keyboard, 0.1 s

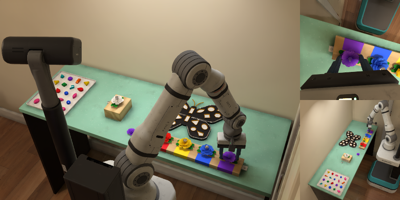R 270 1219 1008, 0 100 0, -100 0 10, 57. Base. Camera 1267, -4 66 75, 100 5 0

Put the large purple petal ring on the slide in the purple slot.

> z15
